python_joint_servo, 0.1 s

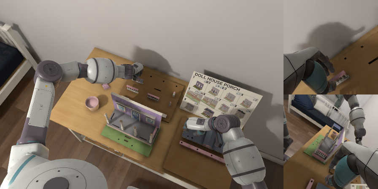R joints 51 75 -44 113 109 -70 -56, 513 -341 264, 0 0 -100, 11 99 0, 11, tips 22 36 153, 23 80 155, 9 55 93. L joints 98 25 -119 78 52 -44 72, 841 92 94, 0 7 -100, -100 10 0, 25, tips 21 -35 153, 34 -81 154, 9 -81 154. Torso joints 554. Base. Camera 79 -208 1441, 42 15 -89, 32 -95 0
right.servo_j([0.894, 1.314, -0.768, 1.973, 1.901, -1.216, -0.969])
right.gripper.move(0.011)
right.move_thumb(0.022, 0.036, 0.153)
right.move_index(0.023, 0.080, 0.155)
right.move_middle(0.009, 0.055, 0.093)
left.servo_j([1.713, 0.444, -2.077, 1.361, 0.907, -0.766, 1.258])
left.gripper.move(0.025)
left.move_thumb(0.021, -0.035, 0.153)
left.move_index(0.034, -0.081, 0.154)
left.move_middle(0.009, -0.081, 0.154)
torso.move(0.554)
base.move(0.000, 0.000, 0.000)

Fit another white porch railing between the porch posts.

right.servo_j([0.894, 1.315, -0.768, 1.974, 1.901, -1.215, -0.969])
right.move_thumb(0.022, 0.035, 0.153)
left.servo_j([1.689, 0.439, -2.073, 1.343, 0.885, -0.756, 1.265])
left.gripper.move(0.021)
left.move_thumb(0.022, -0.037, 0.153)
left.move_index(0.034, -0.080, 0.154)
left.move_middle(0.009, -0.079, 0.154)
